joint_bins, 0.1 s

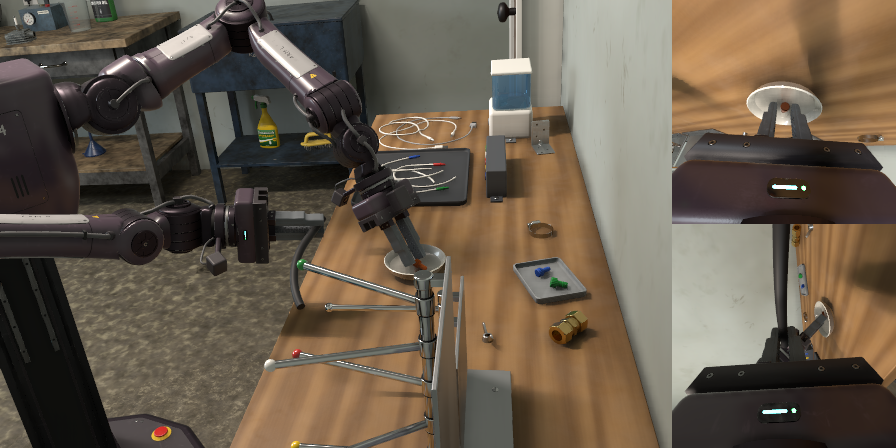R joints 88 -17 -112 78 11 -37 16, 452 400 135, 52 85 -13, -18 -4 -98, 11. L joints 14 109 -38 102 -33 2 116, 474 563 25, 52 10 -85, -25 97 -4, 20. Torso joints 601. Camera 1297 -63 612, -77 45 -44, 55 83 -11

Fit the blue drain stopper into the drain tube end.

128 128 128 128 128 128 128 0 131 132 135 128 118 131 133 46 128
